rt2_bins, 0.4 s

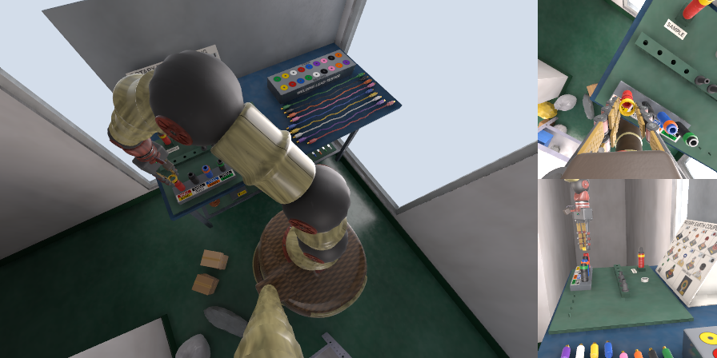R 510 338 1013, 0 0 -100, 57 -82 0, 30. Camera 30 167 1736, 36 -20 -91, -48 -88 0

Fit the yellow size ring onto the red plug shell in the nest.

0 127 128 120 128 128 128 214
